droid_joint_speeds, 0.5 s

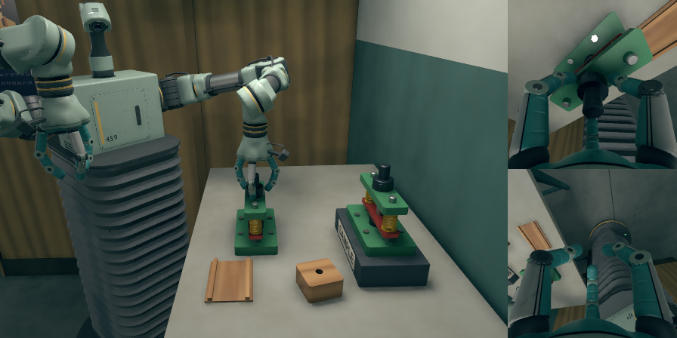R joints 126 51 -99 111 -105 122 18, 412 -256 290, 1 0 -100, -100 -1 -1, 35, tips 0 -26 146, 22 13 147, -22 13 146. L joints 104 31 -101 95 -109 103 -25, 514 143 142, -3 0 -100, 58 -82 -2, 54, tips 0 35 146, 30 -18 147, -30 -18 146. Torso joints 352. Base. Camera 1150 -477 563, -66 64 -38, 70 71 -3

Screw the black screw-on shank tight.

[0.00, 0.00, 0.00, 0.00, 0.00, 0.00, 0.00, 0.75, 0.000, 0.000, 0.000, 0.000, 0.000, 0.000, 0.000, 0.000, 0.000, -0.13, 0.04, 0.21, 0.03, -0.18, 0.14, 1.96, 0.62, 0.000, 0.000, 0.000, 0.000, 0.000, 0.000, 0.000, 0.000, 0.000, 0.000, 0.000, 0.000, 0.000]
